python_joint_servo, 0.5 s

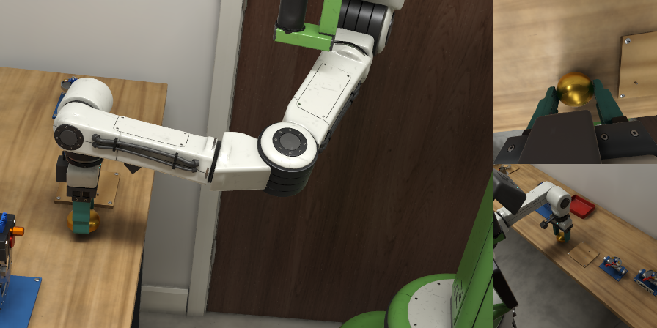R joints -84 71 80 81 -70 -96 -9, 738 349 40, 1 0 -100, 24 -97 0, 57. Torso joints 371. Camera 340 1433 936, 9 -83 -55, -97 -19 12
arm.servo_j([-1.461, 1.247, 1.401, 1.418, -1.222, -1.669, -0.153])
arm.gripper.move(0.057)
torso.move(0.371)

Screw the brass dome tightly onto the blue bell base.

arm.servo_j([-1.418, 1.219, 1.296, 1.757, -1.086, -1.695, -1.035])
arm.gripper.move(0.049)
